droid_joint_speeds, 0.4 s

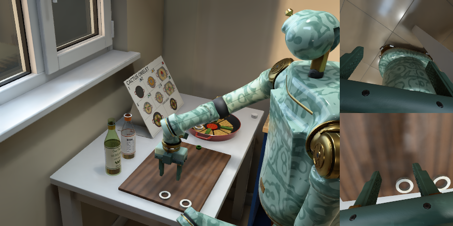R joints 48 31 -56 100 93 -123 25, 448 -169 831, 0 -1 -100, -94 33 0, 56. L joints 7 -2 -12 98 40 -122 53, 377 165 709, 0 0 -100, 0 -100 0, 110. Torso joints 336. Base. Camera 442 931 1662, 1 -89 -46, -100 -4 4

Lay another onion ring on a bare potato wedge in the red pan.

[0.06, -0.42, -0.06, -0.38, -0.20, 0.02, 0.00, 0.49, 0.00, 0.00, 0.00, 0.00, 0.00, 0.00, 0.00, 0.00, 0.001, 0.000, 0.000, 0.000]
